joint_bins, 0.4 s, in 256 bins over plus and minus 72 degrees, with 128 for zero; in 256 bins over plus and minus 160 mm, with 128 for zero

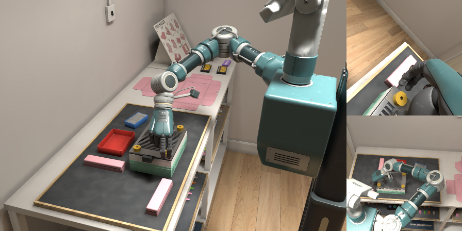R joints 101 36 -109 111 123 -50 -53, 404 24 115, -1 -2 -100, -36 93 -1, 41, tips 15 18 124, 23 74 126, 6 74 126, -10 41 60, -22 40 54. Torso joints 647. Base. Camera 20 855 743, 35 -81 -48, -91 -41 2

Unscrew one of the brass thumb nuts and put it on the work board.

155 124 97 146 96 167 203 109 128 128 128 128 128 128 129 128 128 128 127 132 128 128 132 127 128 128 128
